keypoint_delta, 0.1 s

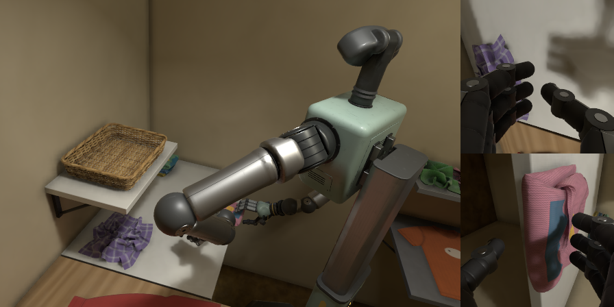R 190 1018 1080, -84 51 19, -50 -86 10, 69, tips 0 -44 145, 23 43 147, 0 43 146, -23 43 147. L -44 918 838, -51 77 39, 61 64 -47, 7, tips 0 13 145, 23 -12 147, 0 -12 147, -23 -12 147. Base. Camera 1833, 7 53 84, 99 -13 0

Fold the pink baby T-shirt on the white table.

R485501503492486502508513501t500509500i500491500m500491500r500491500 L500500500502503497497497502t500501500i500500500m500500500r500500500 B500500500
